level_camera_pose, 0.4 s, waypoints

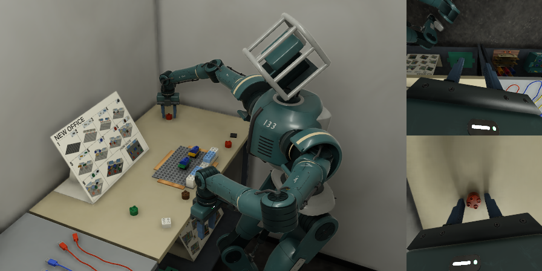R -164 1083 1952, 1 100 2, 100 -1 -3, 46. L 19 996 1039, 0 100 0, -59 0 -81, 46. Base. Camera 1103, 0 52 85, 100 -1 0
R459771738501600502600499497046 L505749510500600500441500419046 B500500500

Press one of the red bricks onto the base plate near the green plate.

R459771738500600502600500497007
